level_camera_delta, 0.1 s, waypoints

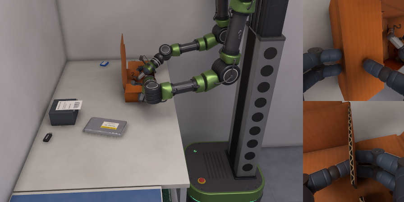R -119 877 1619, -80 60 7, 9 0 100, 0, tips 0 -6 127, 12 9 131, -12 9 130. L -61 822 1374, -30 69 66, 16 -65 75, 28, tips 0 22 128, 12 -24 130, -12 -23 130. Base. Camera 892, -1 54 84, 100 2 0

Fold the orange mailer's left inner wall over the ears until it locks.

R501504498500500502500t500512492i500483485m500488494 L494503522478499507506t500504502i500498502m500498501 B500500500
